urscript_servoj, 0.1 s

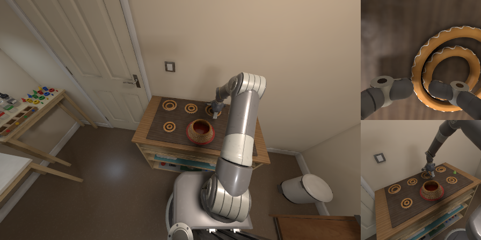R joints 17 56 7 82 -19 39 -7, 719 -146 44, 15 -3 -99, 98 -16 15, 18, tips 0 -21 158, 30 124 157, 0 20 160, -30 125 157. Torso joints 860. Base. Camera 14 156 872, 61 0 -79, 0 -100 0
servoj([0.2991, 0.9733, 0.1178, 1.4364, -0.3352, 0.6877, -0.1300])
rq_move(226)
set_thumb([0.000, -0.021, 0.158])
set_index([0.030, 0.124, 0.157])
set_middle([0.000, 0.020, 0.160])
set_ring([-0.030, 0.125, 0.157])
set_torso([0.860])
set_base([0.000, 0.000, 0.0000])

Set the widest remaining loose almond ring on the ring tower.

servoj([0.2969, 0.9992, 0.1144, 1.4310, -0.3311, 0.6611, -0.1204])
rq_move(225)
set_index([0.030, 0.125, 0.158])
set_base([0.000, 0.000, 0.0002])
